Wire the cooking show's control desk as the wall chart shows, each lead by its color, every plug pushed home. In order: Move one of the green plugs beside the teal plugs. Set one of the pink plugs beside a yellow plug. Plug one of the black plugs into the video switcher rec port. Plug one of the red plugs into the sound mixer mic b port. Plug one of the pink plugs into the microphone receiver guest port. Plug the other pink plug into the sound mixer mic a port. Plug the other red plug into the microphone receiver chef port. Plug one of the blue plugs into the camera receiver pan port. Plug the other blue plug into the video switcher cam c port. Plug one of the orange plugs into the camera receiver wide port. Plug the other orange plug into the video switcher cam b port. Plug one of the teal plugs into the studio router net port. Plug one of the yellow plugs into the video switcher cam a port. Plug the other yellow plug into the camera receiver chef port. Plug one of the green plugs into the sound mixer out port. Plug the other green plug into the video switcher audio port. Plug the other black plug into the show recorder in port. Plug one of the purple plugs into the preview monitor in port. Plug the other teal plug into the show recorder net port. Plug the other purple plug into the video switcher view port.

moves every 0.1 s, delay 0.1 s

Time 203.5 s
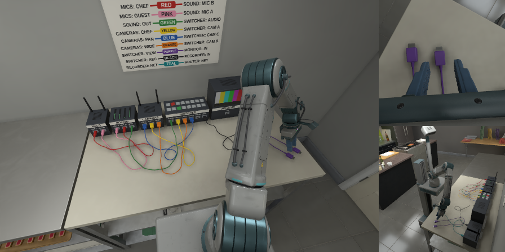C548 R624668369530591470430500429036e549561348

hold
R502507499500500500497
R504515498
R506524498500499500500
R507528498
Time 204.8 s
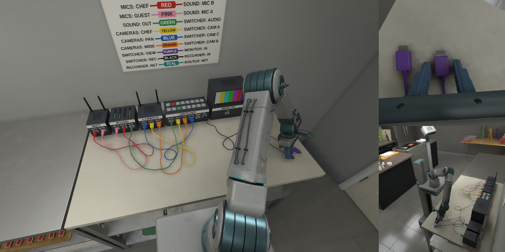C548 R627683367530591471430500428033e554570353

R500500500500500500500
hold
R500497499
R500491499
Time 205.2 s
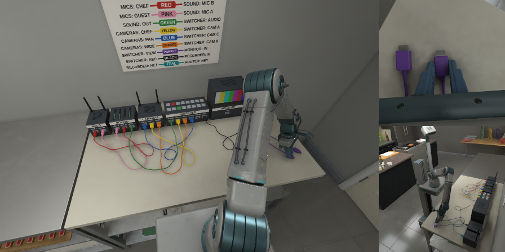C548 R627683367530591471431500428020e553570353

R500483500
R500476500
R500475500
R500480500
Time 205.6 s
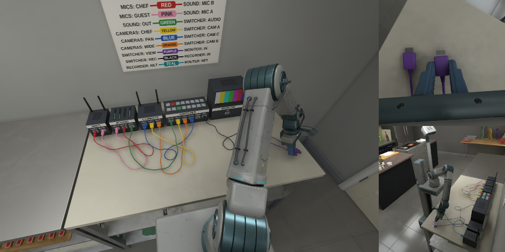C548 R627675367531591471431500428020e552566351

R500488501
hold
R500499500
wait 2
R491499496500497500500
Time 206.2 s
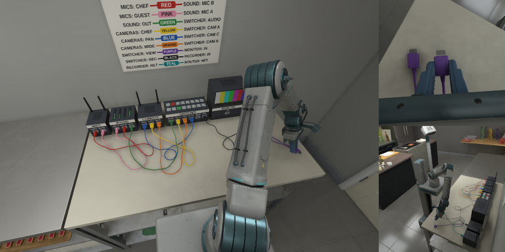C548 R627671367530591471431500428020e551563349

R479499492499493501500
R464498488499488501500
R454497484499484501500
R447497481498482502500e467471480
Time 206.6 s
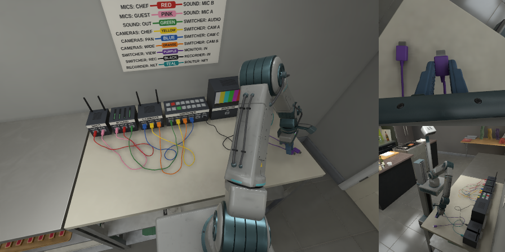C548 R618670364533591473439499421020e545557346

R443497479497481503500e468472478
R441497479496480504500
R440497479495479505500
R440498479493480506500
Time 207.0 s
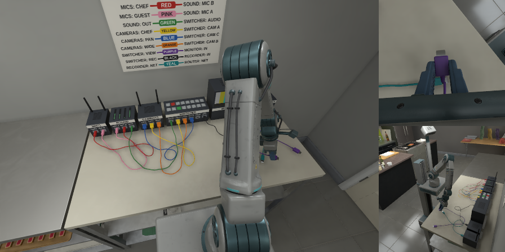C548 R594669355536591480464494407020e530545337

R441498479491480507500
R441497479490480507500
R440497479490480507500
R439497480491479505500
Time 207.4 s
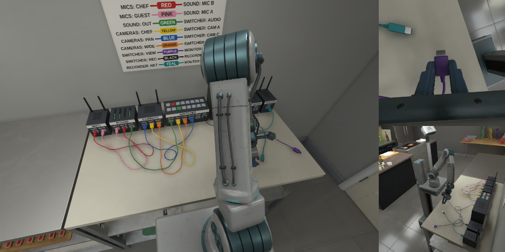C548 R568668345534592481496481402020e518538326

R441497483491477504500e481489475
R445497491494474504500
R453496502497472504500
R468496519500471506500
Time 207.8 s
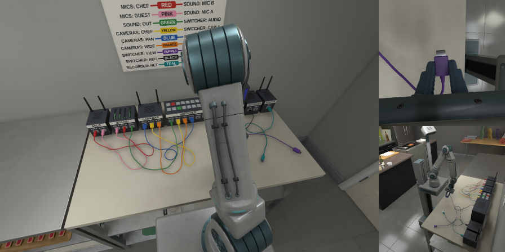C548 R543666338535592482531470410020e509533315

R484497535502471508500
R503498549506472509500
R516497558509474509500
R524497561512477507500
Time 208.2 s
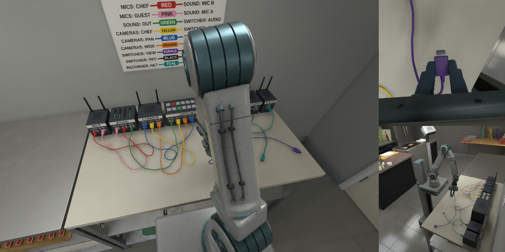C548 R535665351530595500569478431020e512531312

R528498561513478505500
R529498560513478504500
R530498560512479503500
R530498560510479501500
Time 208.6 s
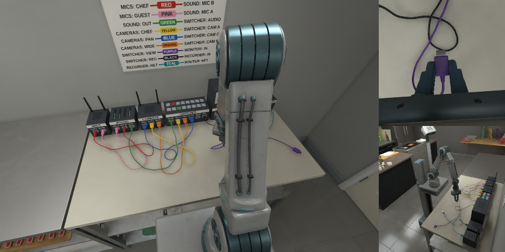C548 R545664378517595525590495457020e527532319

R528500560508479501500
R523504560506478501500
R519509560505478501500
R509515555504479500500
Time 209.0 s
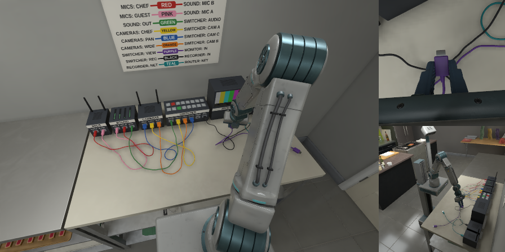C548 R556664404505592539599500488020e551540328

R501519548503481500500
R497518535502486500500
R497513523501491500500
R497507511501495500500
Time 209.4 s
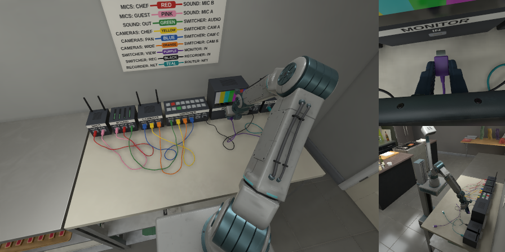C548 R558671424494590542599500516020e569556336

hold
hold
hold
hold
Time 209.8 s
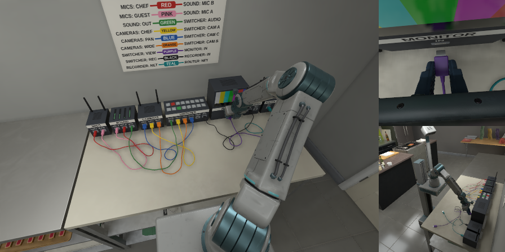C548 R557673427492590543598499520020e571560338

R500501503
R500501506
R499501506
R499500505
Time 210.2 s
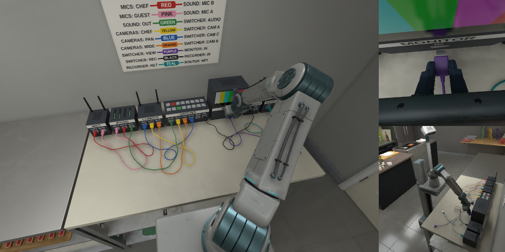C548 R557673429492590543598499520020e571561339

R499499505501500500500e503503501
R499500505
R498500507
R498500510
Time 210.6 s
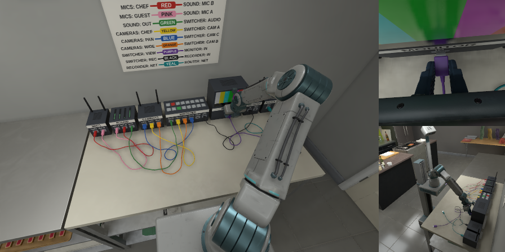C548 R556673431492590543598499520020e571562340

R498500512
R498501513
R499501510
hold
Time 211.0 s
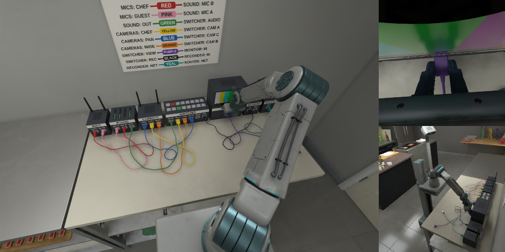C548 R556673433492590542598499520020e571564342

R500501505
R500501500
R500501499
R500500499
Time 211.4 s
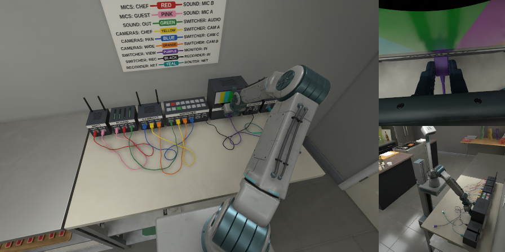C548 R556673432492590544598499520020e571563340

hold
hold
R500500500500500500515
R500500500500500500510
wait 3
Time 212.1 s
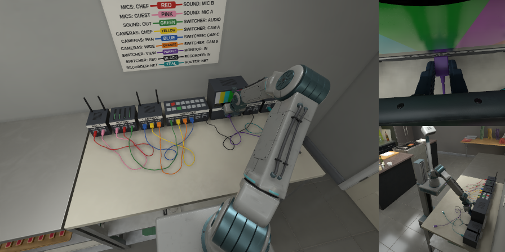C548 R556673432492590544598499520020e571563340

hold
R501495497
R502487493500501500500
R503482490500505500500
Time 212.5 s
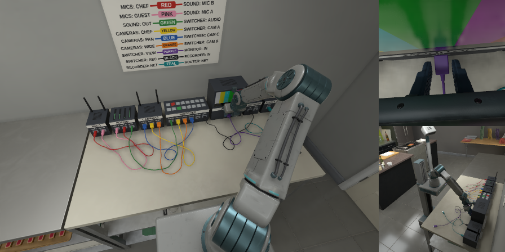C548 R556672431492590544598499520030e571562340

R505482488500512500500
R506486487499517500500
R506489487499519500500
R507491488500521500500
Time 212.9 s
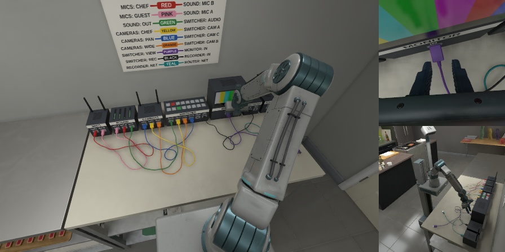C548 R559665426500590544600499501030e564553336

R507491488500522500500
R507491487500523499500
R509492486500525499500
R509493485500526500500
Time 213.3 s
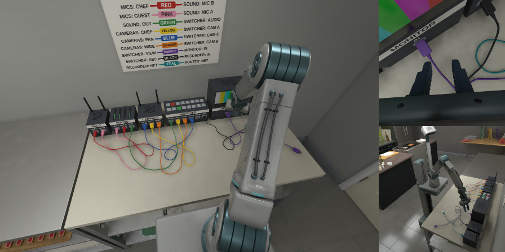C548 R562661420515590542595499467030e548546335

R510494484500526500500
R511495483499527500500
R510496483499528500500e475500502
R510498483500529499500e477502503
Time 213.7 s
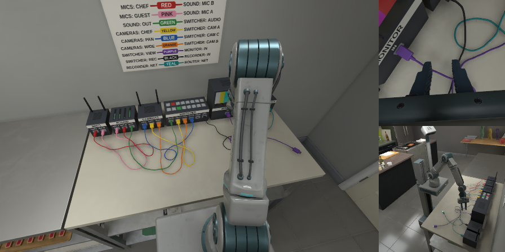C548 R567659413529590532574500433030e534543335

R511499482500530499500
R511499481500530500500
R511499481500529500500
R511500482500529500500
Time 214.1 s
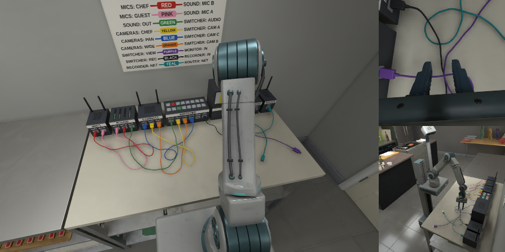C548 R571658405540590516537500407030e526545336

R511501482500529500500
R512501481499529500500
R511501481499529500500
R511501481500529500500
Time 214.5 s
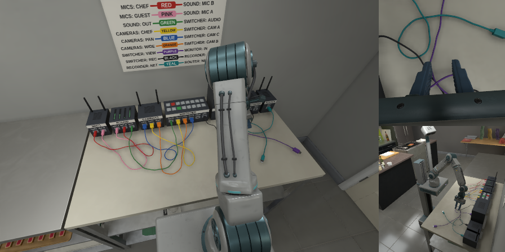C548 R576658397543590497494500400030e523548339

R511502481500529500500
R512502481500529500500
R512502481500529500500
R511501481500529500500
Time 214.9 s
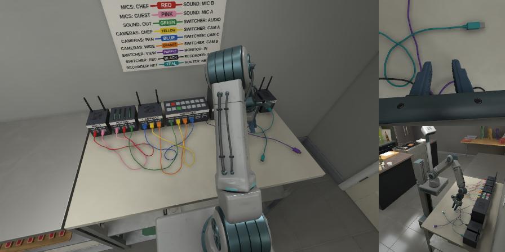C548 R581659389537590479452500412030e523551342

R511502481500529500500
R512502480500529500500e514507506
R511502481500529500500e515506505
R511503481500529500500e515507505
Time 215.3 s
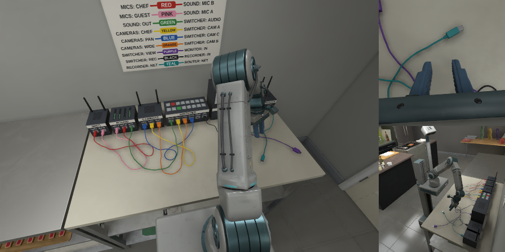C548 R586660381525590465419500442030e528554345

R510504482500529500500e515507505
R510504482500529500500
R510504482500529500500
R509505483500529499500
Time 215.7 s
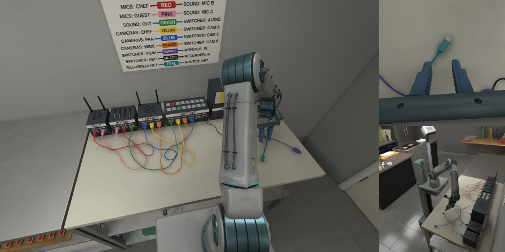C548 R591662373507590458402500482030e534557348

R507506485501529499500
R505509487501528500500
R502513491500526500500
R499513495500522500500
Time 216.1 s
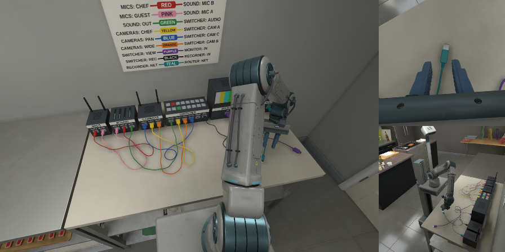C548 R594665367489591459403500525030e541560349

R499510497500516500500
R499506497500509500500
hold
R500500500
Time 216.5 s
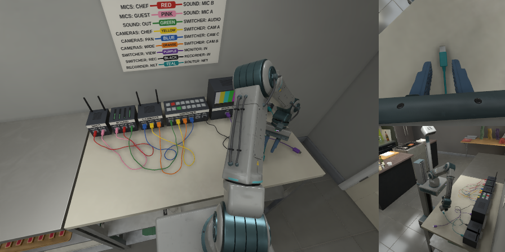C548 R593669365481591462410500544030e544563351

hold
hold
R499507499500500500497
R498515498500500500497
R497522496
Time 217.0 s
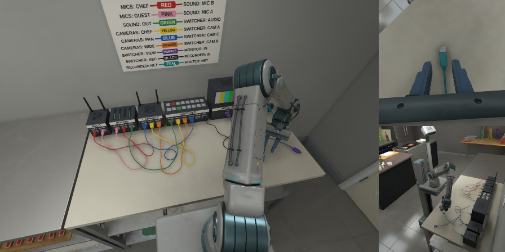C548 R593670365481591462410500544027e545564351

R496526496
R497524496
R498518497
R499511499
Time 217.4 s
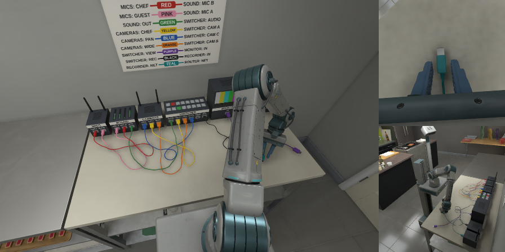C548 R592680364481590462410500544027e546569354

R500505500
R500502500
hold
hold
